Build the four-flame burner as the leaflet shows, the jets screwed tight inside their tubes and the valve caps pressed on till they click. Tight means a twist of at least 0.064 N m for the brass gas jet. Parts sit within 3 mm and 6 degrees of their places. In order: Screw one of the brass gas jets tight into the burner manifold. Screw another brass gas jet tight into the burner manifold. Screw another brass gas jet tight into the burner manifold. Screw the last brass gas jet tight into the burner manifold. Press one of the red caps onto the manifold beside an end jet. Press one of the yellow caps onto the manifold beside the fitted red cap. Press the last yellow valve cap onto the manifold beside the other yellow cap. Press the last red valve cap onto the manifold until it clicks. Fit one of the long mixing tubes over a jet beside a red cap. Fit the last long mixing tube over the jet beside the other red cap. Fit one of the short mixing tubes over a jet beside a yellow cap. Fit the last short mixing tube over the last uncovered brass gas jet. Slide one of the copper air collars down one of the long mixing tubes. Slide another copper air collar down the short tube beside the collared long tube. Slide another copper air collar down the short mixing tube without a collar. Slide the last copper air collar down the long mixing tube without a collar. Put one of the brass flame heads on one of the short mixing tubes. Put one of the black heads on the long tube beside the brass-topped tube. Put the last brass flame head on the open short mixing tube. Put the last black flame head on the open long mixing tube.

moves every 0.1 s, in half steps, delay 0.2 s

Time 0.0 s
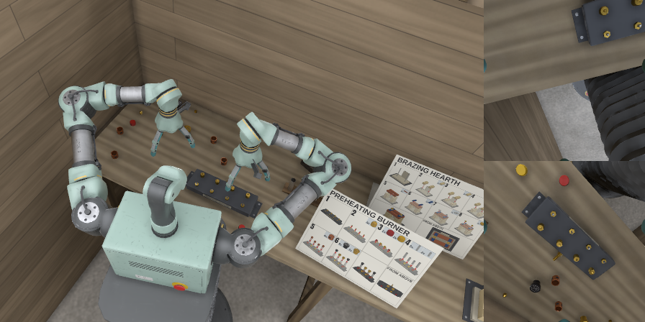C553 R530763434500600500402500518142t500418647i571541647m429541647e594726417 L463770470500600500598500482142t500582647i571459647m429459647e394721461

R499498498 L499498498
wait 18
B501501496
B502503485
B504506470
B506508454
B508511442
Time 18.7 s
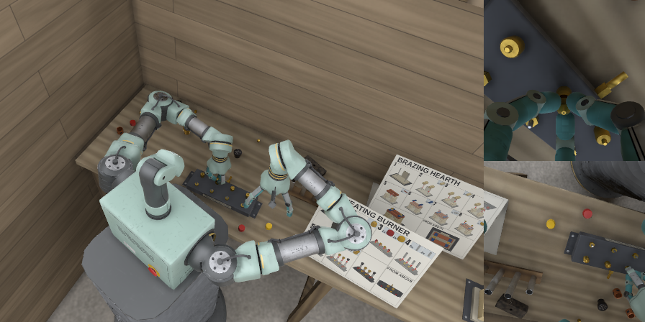C553 R551763410500600500423500564142t500418647i571541647m429541647e599726365 L509822466500600501567500574008t500511647i510494647m489495646e449758501

L496500498498650501500
L496500498498650501500
L496500498500650500500i490509494m510504495
L496500498500650500500
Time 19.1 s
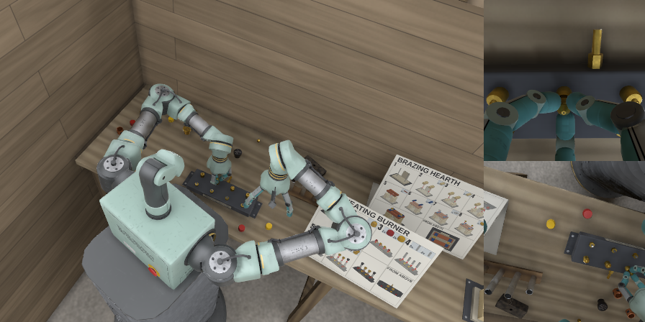C553 R551763410500600500423500564142t500418647i571541647m429541647e599726365 L509822465500600501600500508008t500511647i510494647m489495646e451750502

L497500499500650500500
L497500499500648500500
L497500499500648500500
L497500499500648500500
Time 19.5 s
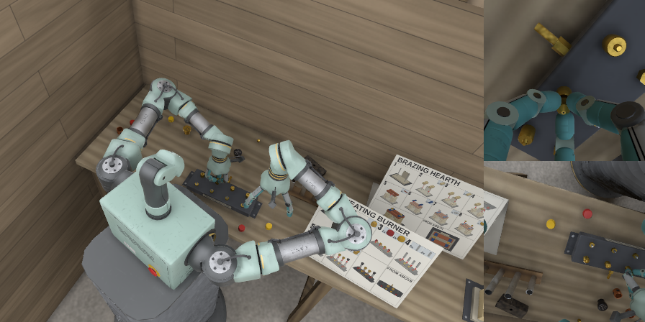C553 R551763410500600500423500564142t500418647i571541647m429541647e599726365 L509822465500600501562500422008t500511647i511494647m489494646e453743502

L497500499500650500500
L498500501500650500500
L498500501500650500500
L498500501500650500500
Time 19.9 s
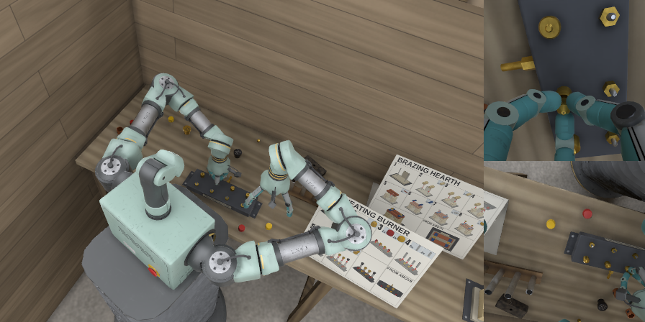C553 R551763410500600500423500564142t500418647i571541647m429541647e599726365 L509822465500600500482500402008t500511647i511494647m489494646e455736501

L498500501500650500500
L500500500500650500500
L500500500500640500500t500492496i492506495m507504496
L500500500500600500500t500497499i497502499m503501499
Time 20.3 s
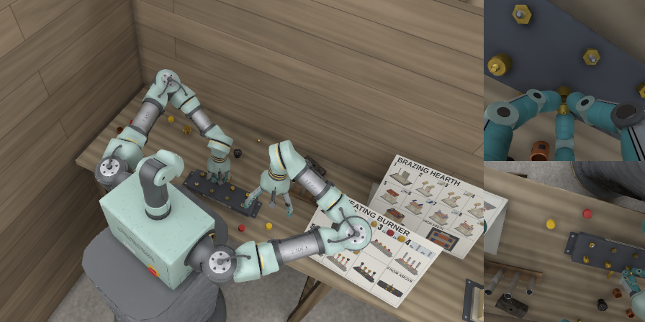C553 R551763410500600500423500564142t500418647i571541647m429541647e599726365 L509822465500600500419500441008t500511647i511494647m489494646e457730499

L499500498500552500500t500501500i501500500m499500500
L499500498500514500500t500502500i502499500m498499500
L499500498500490500500t500503500i503499500m497498500
L499500498500448500500t500504500i504498500m497497500
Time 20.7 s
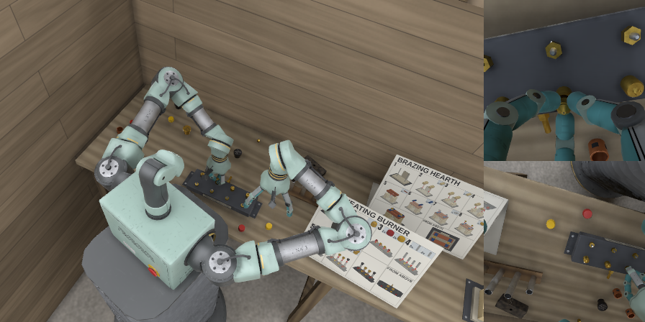C553 R551763410500600500423500564142t500418647i571541647m429541647e599726365 L509822465500600499401500512010t500512647i511493647m488494646e459726498

L499498498502402499500t500505499m497497500
L497498499500366500500m499499501
L497498499500352500500t500502500
L497496499500348500500
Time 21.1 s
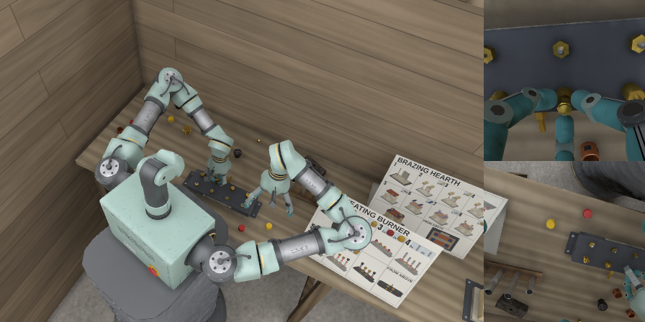C553 R551763410500600500423500564142t500418647i571541647m429541647e599726365 L509823465500600499400500498017t500516647i514492647m485492646e458727498

L497496499500346500500
L499496498500346500500
L499498498500348500500
L497498499502348499500
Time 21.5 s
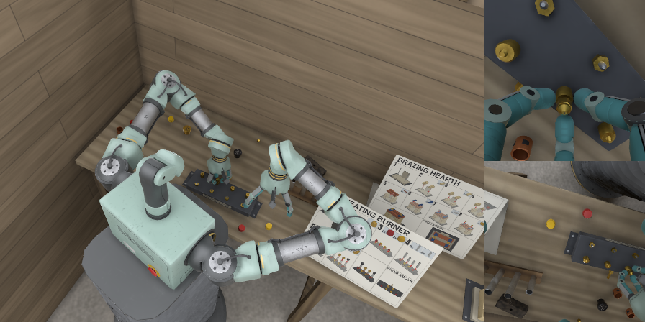C553 R551763410500600500423500564142t500418647i571541647m429541647e599726365 L509823465500600500443500418020t500519647i516491647m484491647e456733500

L497498499502348499500
L497498499500348500500
L499498498500348500500
L499498498500348500500
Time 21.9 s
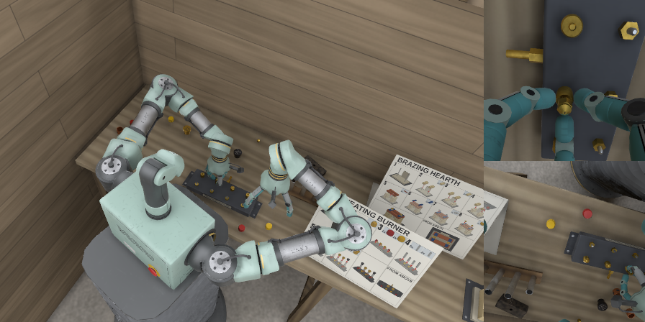C553 R551763410500600500423500564142t500418647i571541647m429541647e599726365 L509823465500600500528500404020t500519647i516491647m484491647e453739501

L499498498500348500500
L499498498500348500500
L497498499500348500500
L497498499500348500500
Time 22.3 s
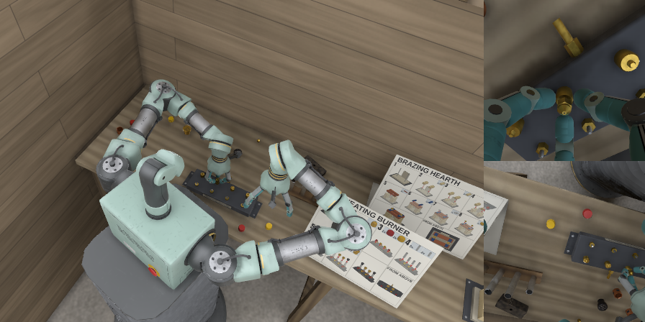C553 R551763410500600500423500564142t500418647i571541647m429541647e599726365 L509823465500600500587500450020t500519647i516491647m484491647e451747502

L497498499500346500500
L499498498500348500500
L499498498501348502500
L499498498501348502500
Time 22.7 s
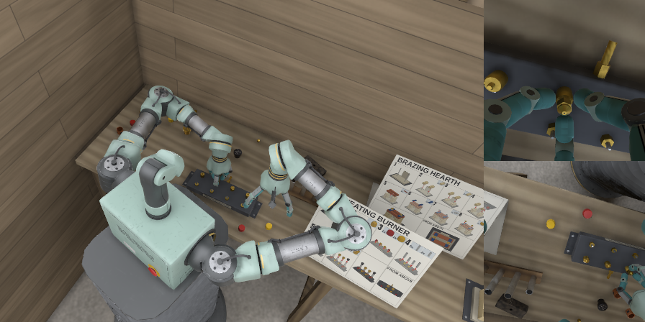C553 R551763410500600500423500564142t500418647i571541647m429541647e599726365 L509823465500600500594500535020t500519647i516491647m484491647e450754502

L499498498500348500500
L496498498500348500500
L497498499500356500500t500495500i495502500m505503500
L497498499500394500500i495503500
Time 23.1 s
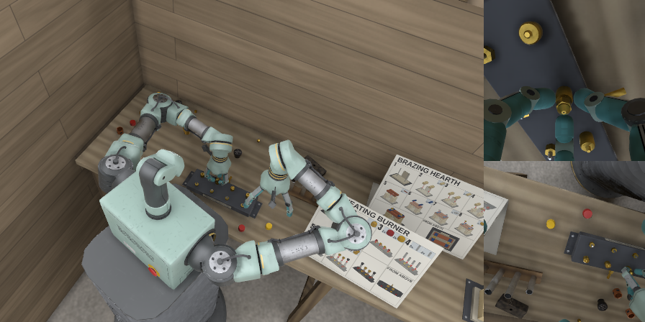C553 R551763410500600500423500564142t500418647i571541647m429541647e599726365 L509823465500600500522500598020t500519647i516491647m484491647e449763501

L499498498500440500500t500494500i494503500m506503500
L499496498500476500500t500494499i494503499m506503499
L499496498500492500500t500494500i499501499m501501499
L499498498500496500500t500497498i494503497m506504497
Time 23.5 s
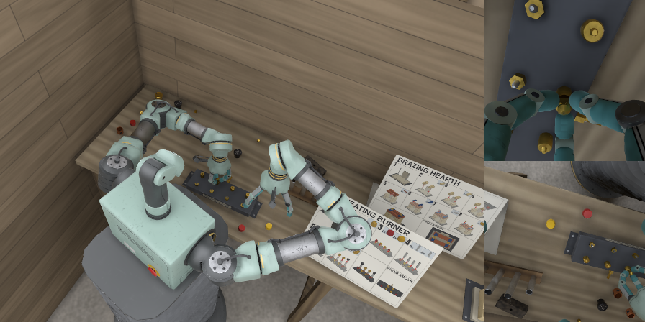C553 R551763410500600500423500564142t500418647i571541647m429541647e599726365 L509823465500600499456501590011t500514647i512493648m488493648e448769500

L499498498500496500500t500494496i490505494m510506494
Lt500491494i486507492m513508492
hold
hold
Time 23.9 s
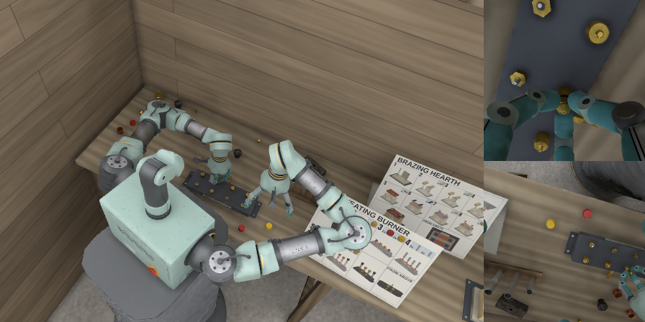C553 R551763410500600500423500564142t500418647i571541647m429541647e599726365 L509822465500600499452501588009t500512647i511494647m489494647e448769499

L497496499502546499500
L497496499502592499500
L497496499502630499500e505460509
L499496498500640500500
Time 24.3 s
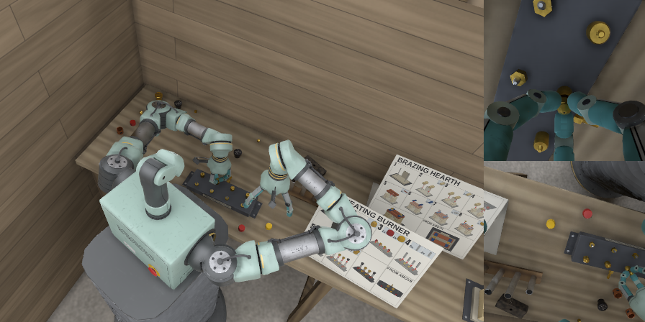C553 R551763410500600500423500564142t500418647i571541647m429541647e599726365 L509823465500600499452501588008t500512646i511494647m490494647e448769499

L499496498500642500500
L499496498500642500500
L499496498500642500500
L499496498500642500500
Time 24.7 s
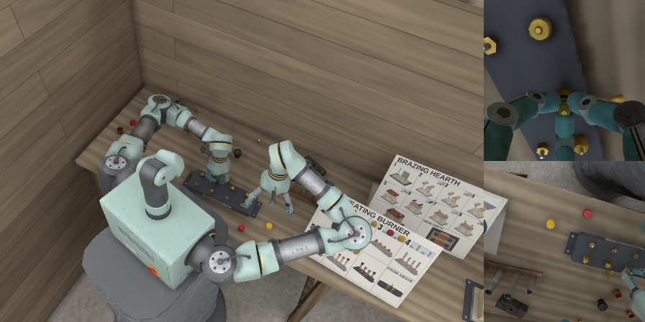C553 R551763410500600500423500564142t500418647i571541647m429541647e599726365 L509823465500600500520500598008t500512646i510494647m489494647e449762501

L497496499500642500500i489508493m513506493
L497496499500642500500
L497496499500642500500
L497498499500642500500
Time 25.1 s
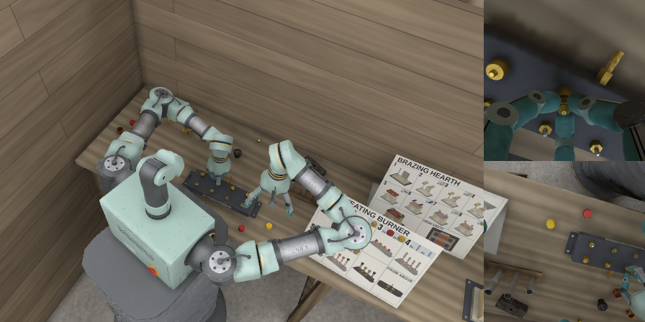C553 R551763410500600500423500564142t500418647i571541647m429541647e599726365 L509823465499600500590500543008t500512646i510494647m489494647e450754502

L497498499499642498500
L499498498499642498500
L499496498500642500500
L499496498500644500500
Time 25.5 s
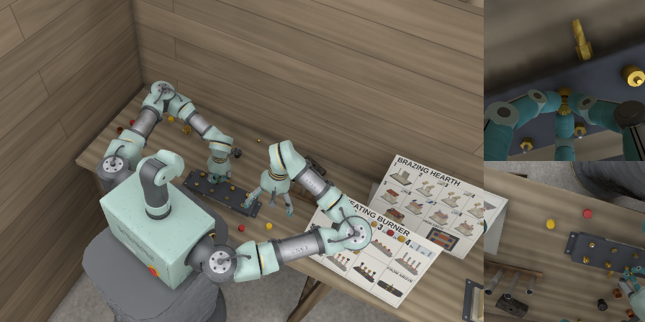C553 R551763410500600500423500564142t500418647i571541647m429541647e599726365 L509823465500600500596501473008t500512646i510494647m490494647e452747502

L497496499500644500500
L497498499500644500500
L497496499500642500500
L499496498500642500500
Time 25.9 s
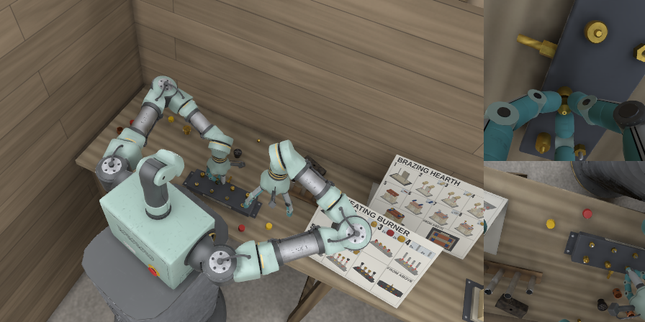C553 R551763410500600500423500564142t500418647i571541647m429541647e599726365 L509823465500600500545500411008t500512646i510494647m490494647e454740501

L499498498500642500500
L497498499500642500500
L497498499500642500500
L497496499500642500500
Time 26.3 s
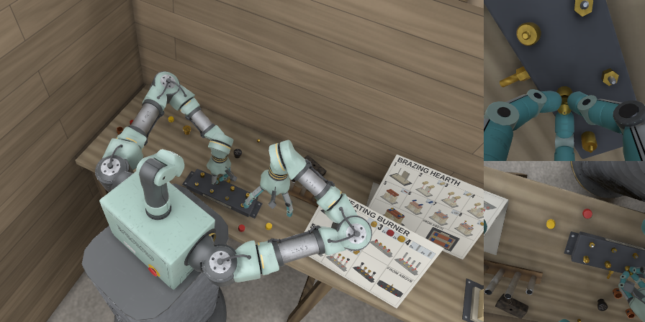C553 R551763410500600500423500564142t500418647i571541647m429541647e599726365 L509823465500600500456500410008t500512646i510494647m490494647e456734500

L497496499500642500500
L499498498500636500500t500493497i491505496m510504495
L499498498500596500500t500498499i497502499m503502499
Lt500501500i501500500m499500500
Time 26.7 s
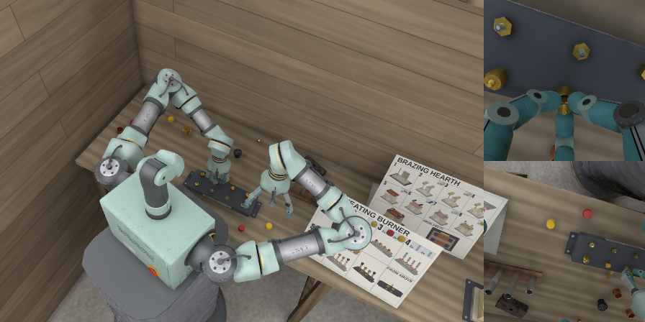C553 R551763410500600500423500564142t500418647i571541647m429541647e599726365 L509823465500600500404500471008t500512646i511494647m490494647e458728498

L497498499500512500500t500502500i502499500m498499500
L497498499500490500500t500503499i503498499m498498499
L497498499500448500500t500504500i504498500m497497500
L497498499500402500500i503498500m496497500
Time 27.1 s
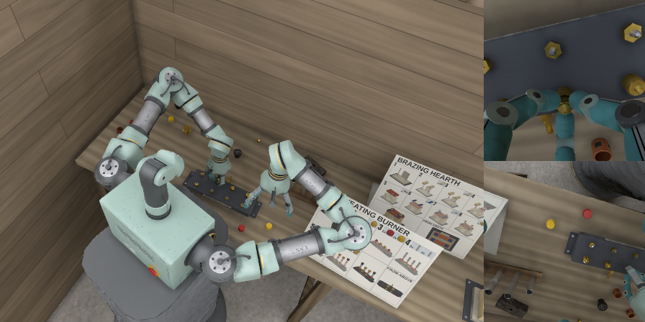C553 R551763410500600500423500564142t500418647i571541647m429541647e599726365 L509823465500600500401500513011t500514647i512494647m488494647e459726497

L497498499500366500500m497498500
L496498498500352500500
L499498498500350500500
L496498498500350500500
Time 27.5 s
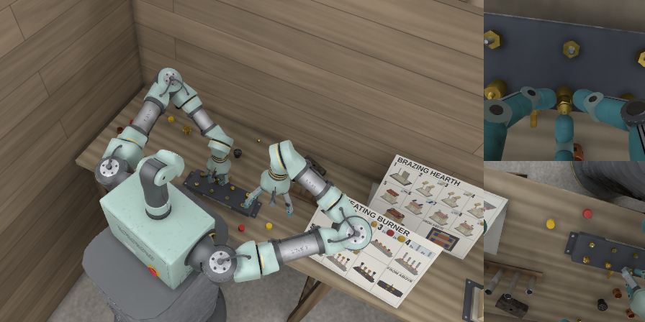C553 R551763410500600500423500564142t500418647i571541647m429541647e599726365 L509823465500600500402500480019t500518647i515492647m485491647e458728498

L497498499500350500500
L497498499500350500500
L499498498500348500500
L499498498500348500500
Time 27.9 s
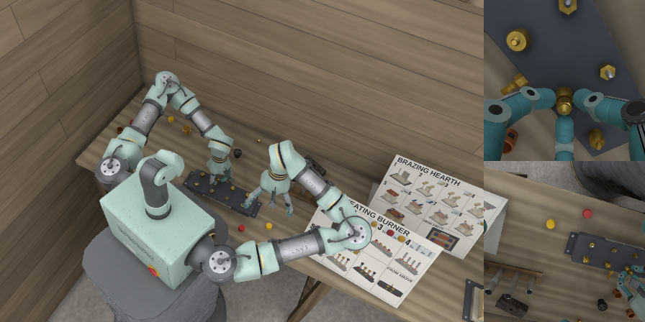C553 R551763410500600500423500564142t500418647i571541647m429541647e599726365 L509823465500600500462500408020t500518647i516491647m484491647e455734500

L499498498502348499500
L497498499502350499500
L497496499502350499500
L497498499500350500500
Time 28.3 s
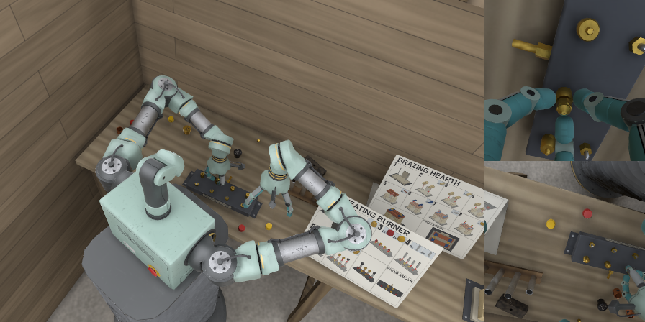C553 R551763410500600500423500564142t500418647i571541647m429541647e599726365 L509823465500600500546500411020t500518647i516491647m484491647e453741501

L499498498500348500500
L499498498500348500500
L499498498500348500500
L497498499500350500500
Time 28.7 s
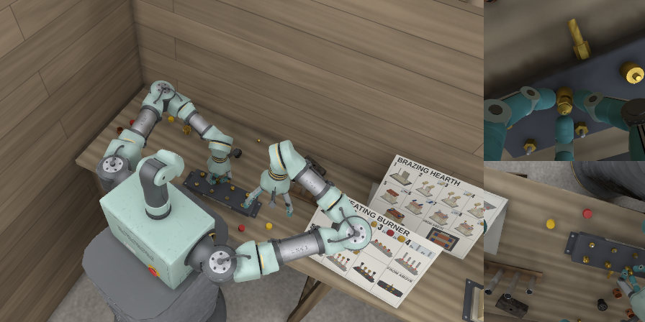C553 R551763410500600500423500564142t500418647i571541647m429541647e599726365 L509823465500600500595500468020t500518647i516491647m484491647e451748502

L497498499500350500500
L497498499500350500500
L498498497500348500500
L498498497500348500500
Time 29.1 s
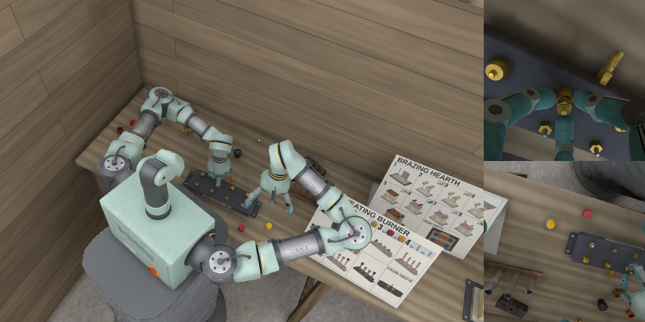C553 R551763410500600500423500564142t500418647i571541647m429541647e599726365 L509823465500600500579500561020t500518647i516491647m484491647e450756502

L499498498500350500500
L499498498500358500500t500496500i496502500m504502500
L499498498500396500500t500495500i495503500m505503500
L499498498500440500500t500495500i495503500m505503500
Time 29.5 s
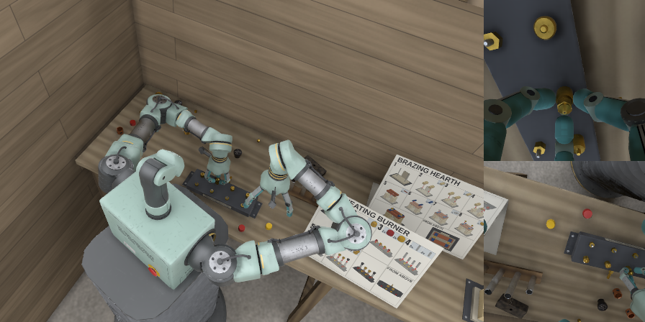C553 R551763410500600500423500564142t500418647i571541647m429541647e599726365 L509823465500600500504500600020t500518647i516491647m484491647e448764501

Lt500495500i494503500m505503500
L497498499500492500500t500500499i499501499m505503499
L497498499500496500500t500497498i496502497m503502498
L497498499500496500500t500494497i491505495m507504496
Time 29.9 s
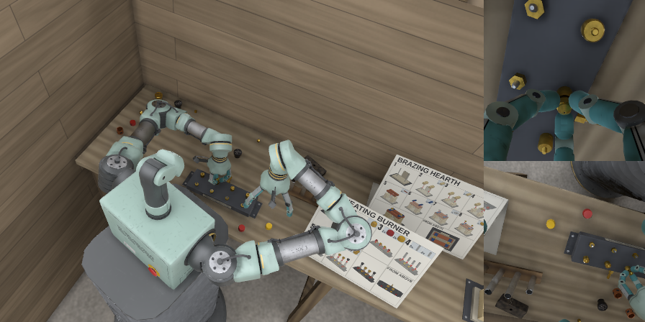C553 R551763410500600500423500564142t500418647i571541647m429541647e599726365 L509823465500600499458500591010t500513647i512494648m488493647e448769500

Lt500492497i490505495m508505495
L497496499500498500500t500493497
Lt500494497
hold
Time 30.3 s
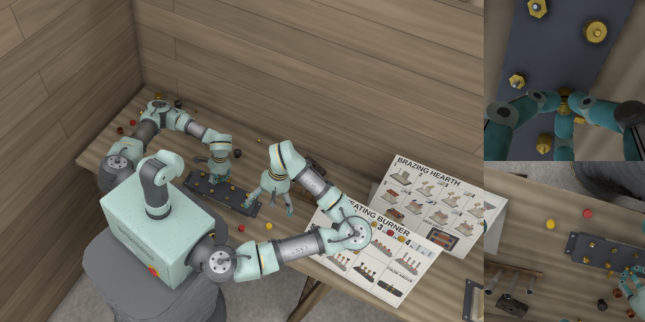C553 R551763410500600500423500564142t500418647i571541647m429541647e599726365 L509823465500600499456500590009t500512646i511494647m489494647e448769500

hold
L499498498500550500500
L499498498502598499500
L499498498502638499500
L499496498502650499500
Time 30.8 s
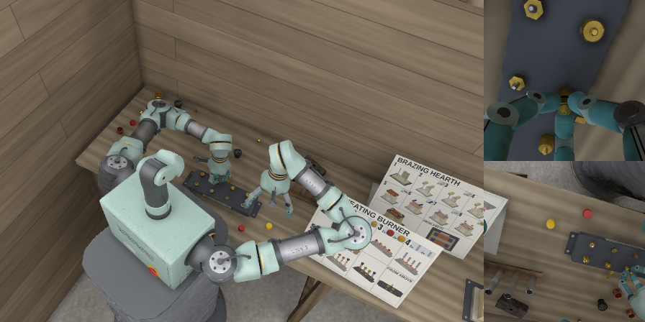C553 R551763410500600500423500564142t500418647i571541647m429541647e599726365 L509823465500600499467501594008t500512646i510494647m489494647e448769500

L497496499500652500500t500493496i490507494m510505494
L499496498500654500500t500492496m511505493
L499498498500654500500t500491496i489508493m512506493
L499496498500654500500
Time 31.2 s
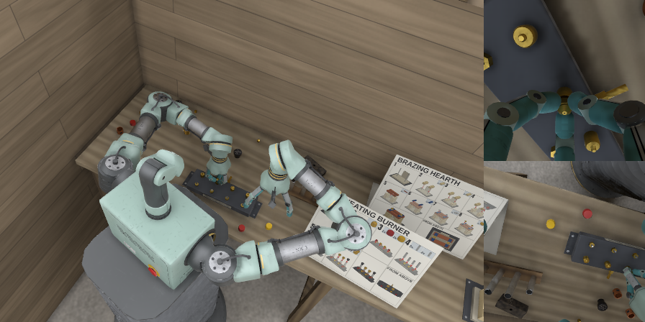C553 R551763410500600500423500564142t500418647i571541647m429541647e599726365 L509823465500600500549500587008t500512646i510494647m489494647e449760501

L497496499500652500500
L497496499500652500500
L499496498500652500500
L499496498500654500500
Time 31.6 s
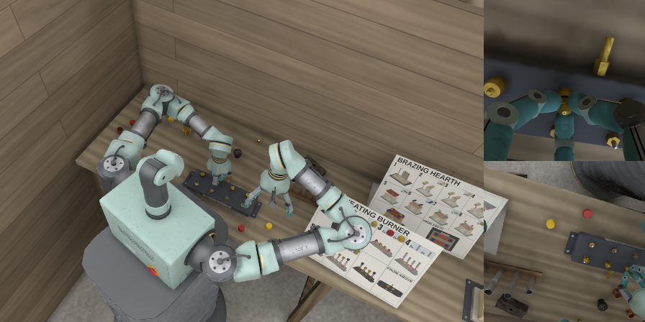C553 R551763410500600500423500564142t500418647i571541647m429541647e599726365 L509823465500600500599500517008t500512646i510494647m490494646e451752502

L499498498500654500500
L499498498500654500500
L499496498500652500500
L497496499500652500500
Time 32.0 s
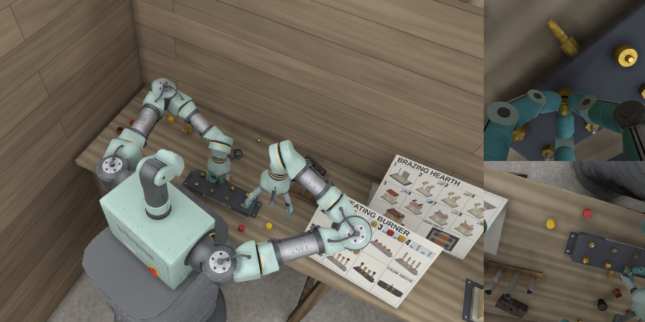C553 R551763410500600500423500564142t500418647i571541647m429541647e599726365 L509823465500600501575500434008t500512646i510494647m489494646e453744502

L497496499500652500500
L497498499500654500500
L499498498500654500500
L497496499500654500500
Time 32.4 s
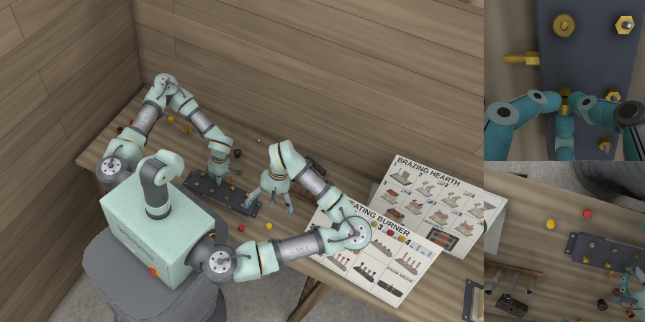C553 R551763410500600500423500564142t500418647i571541647m429541647e599726365 L509823465500600501497501400008t500512646i510494647m490494646e455737501

L499498498500654500500
L497498499500654500500
L497498499500652500500
L497498499500644500500t500494497i492506495m509504495
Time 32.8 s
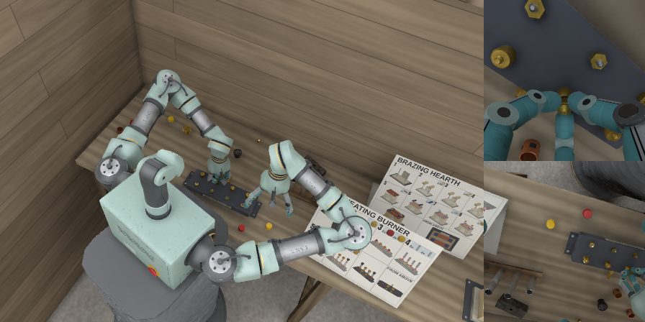C553 R551763410500600500423500564142t500418647i571541647m429541647e599726365 L509823465501600500420500440008t500512646i510494647m489494646e457731499

L499496498500602500500t500498499i497502499m503501499
Lt500501500i501500500m499500500
L497498499500514500500t500502500i502499500m498499500
L497498499500492500500t500503500i503498500m497498500
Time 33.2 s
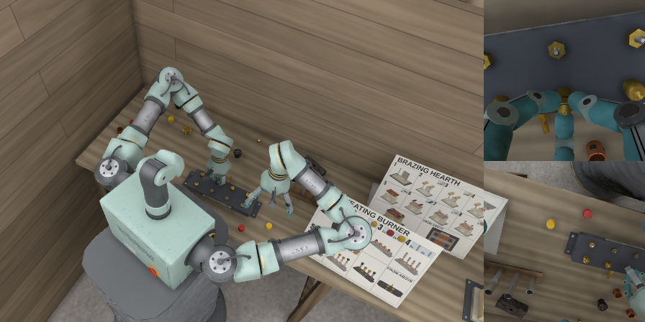C553 R551763410500600500423500564142t500418647i571541647m429541647e599726365 L509823465500600500400500506009t500513647i511494647m489494646e459726497

L497498499500448500500t500504500i503498500m497498500
L497498499500402500500t500503500i503498500
L497498499500366500500m498499500
L499498498500354500500m499499500
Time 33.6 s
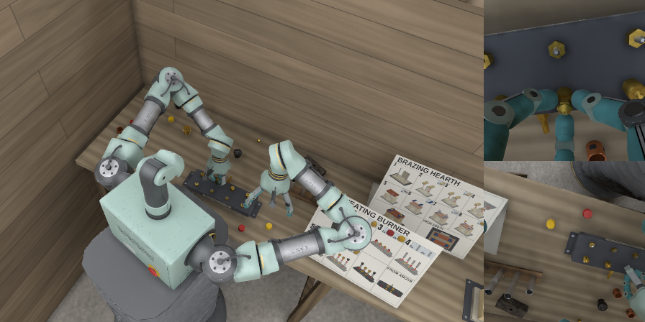C553 R551763410500600500423500564142t500418647i571541647m429541647e599726365 L509823465500600500400500498017t500517647i514492647m486492647e459726497

L499498498500350500500
L499498498500348500500
L497498499500348500500
L496496498500350500500
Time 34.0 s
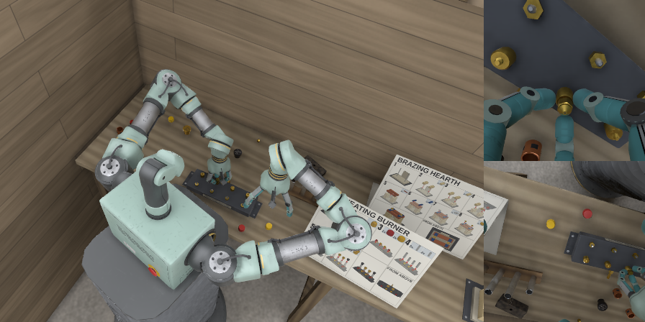C553 R551763410500600500423500564142t500418647i571541647m429541647e599726365 L509823465500600500434500425020t500518647i515491647m484491647e457731499

L496496498500350500500
L497498499500350500500
L497498499500348500500
L499498498500348500500
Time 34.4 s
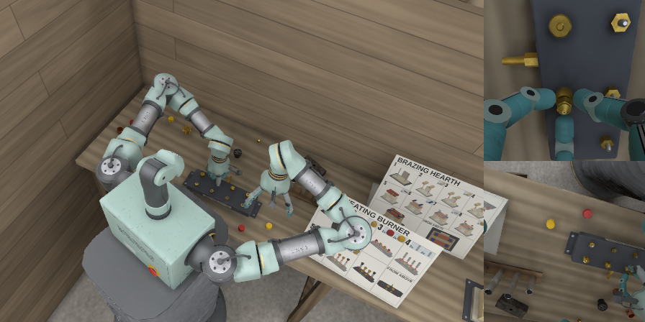C553 R551763410500600500423500564142t500418647i571541647m429541647e599726365 L509823465500600500515500401020t500518647i515491647m484491647e454737501

L499498498500348500500
L499498498500350500500
L497498499500350500500
L497498499500350500500
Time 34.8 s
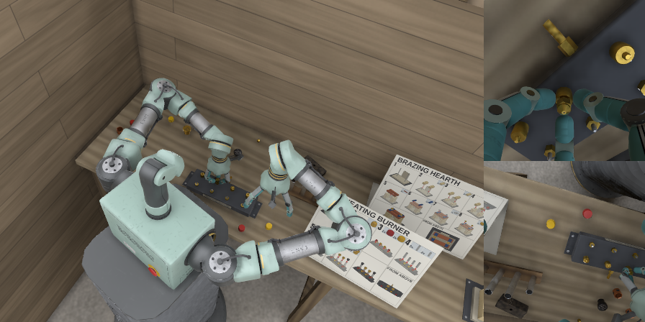C553 R551763410500600500423500564142t500418647i571541647m429541647e599726365 L509823465500600500586500448020t500518647i515491647m484491647e452744502

L497498499501348502500
L499498498501348502500
L499498498501348502500e494552497
L499498498502350499500
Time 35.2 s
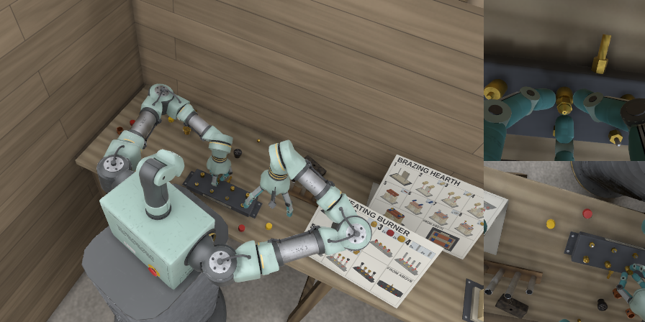C553 R551763410500600500423500564142t500418647i571541647m429541647e599726365 L509823465500600500598500522020t500518647i515491647m484491647e450751502

L497498499502350499500
L497496499500350500500
L496496498500348500500
L499498498500356500500t500496500i496503500m504502500
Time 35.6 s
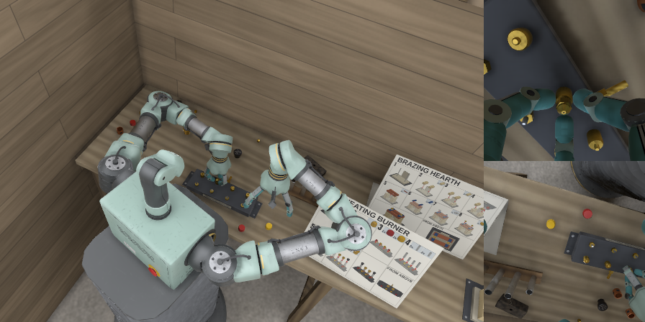C553 R551763410500600500423500564142t500418647i571541647m429541647e599726365 L509823465500600500536500593020t500518647i515491647m484491647e449760501

L498498497500396500500t500495500i495503500m505503500
L499498498500442500500t500495500i495503500m505503500
L499498498500478500500t500495500i494503500m505503500
L499498498500492500500t500499499i498501499m502501499
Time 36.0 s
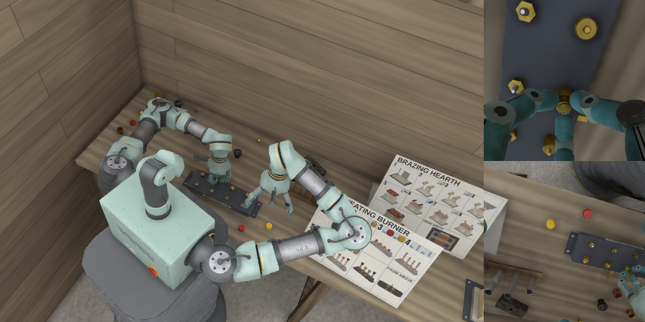C553 R551763410500600500423500564142t500418647i571541647m429541647e599726365 L509823465500600500463500593012t500514647i512493647m488493647e448767500

L499498498500494500500t500496497i494503496m506504496
Lt500493496i490506493m510506494
Lt500491496i488507493m511507493
hold
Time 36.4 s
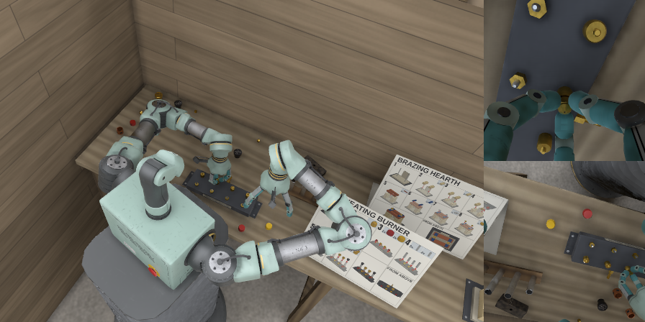C553 R551763410500600500423500564142t500418647i571541647m429541647e599726365 L509823465500600500456500590009t500513646i511494647m489494647e448768500

Li488506494
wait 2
L497496499500548500500t500488494i484508490m514508491
L497498499500598500500i484509489m515509490
L497496499500638500500t500487493
L499496498500650500500m516509490
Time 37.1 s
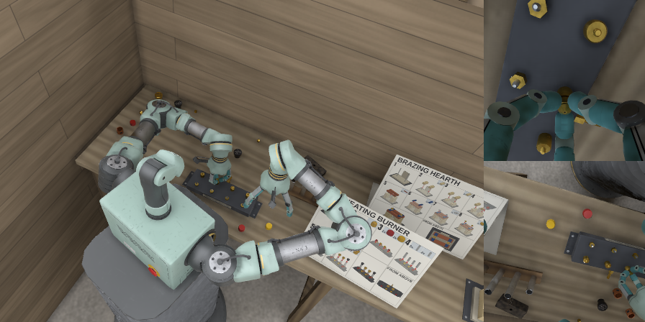C553 R551763410500600500423500564142t500418647i571541647m429541647e599726365 L509823465500600500456500590008t500512646i510495647m490494646e448768500

L499496498500652500500
L499496498500654500500
L499496498499654498500
L499496498499654498500
